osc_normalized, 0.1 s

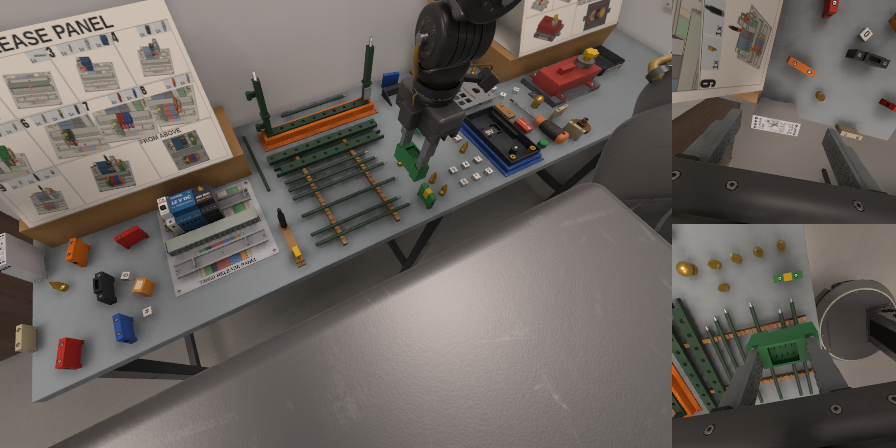R 389 -330 978, 0 -1 -100, -100 0 0, 47. L 590 414 958, -1 0 -100, -100 -5 1, 87. Base. Camera 109 -28 1389, 43 -21 -88, -44 -90 0

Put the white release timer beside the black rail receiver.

[0.000, 0.000, 0.000, 0.000, 0.000, 0.000, 0.38, 0.002, 0.061, -0.066, -0.010, 0.003, 0.009, -0.64, 0.000, 0.000, 0.000]
